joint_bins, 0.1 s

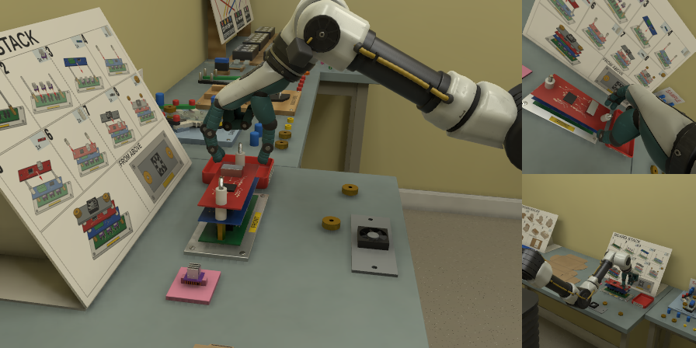R joints 43 16 77 11 -80 4, 639 -366 84, 0 0 -100, 99 -15 0, 50, tips 15 14 125, 24 80 126, 7 79 125, -10 40 66, -22 39 60. Torso joints 290. Base. Camera 613 376 372, -1 -92 -40, -100 -1 3

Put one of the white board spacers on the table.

128 128 128 128 128 128 107 128 128 128 128 128 128 128 128 128 128 128 128 128 128 128 128 128 128 128
